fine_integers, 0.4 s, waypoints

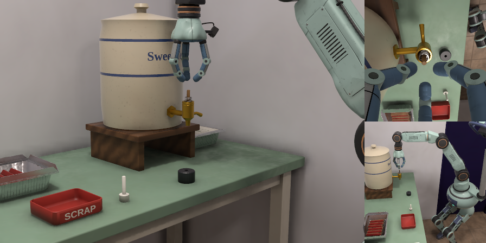R 467 -263 1075, 0 0 -100, -52 86 0, 25, tips 0 -21 147, 18 10 146, -18 10 146. Base. Camera 20 963 1202, 35 -92 -19, -94 -35 0
46664,-26274,107505,-8398,30238,42,2542,0,-2109,14683,1784,1045,14636,-1771,1006,14626,0,0,0

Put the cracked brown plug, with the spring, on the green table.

46761,-26528,107439,-8407,30219,0,2672,0,-2149,14698,1859,1081,14662,-1820,1034,14661,3,36,0
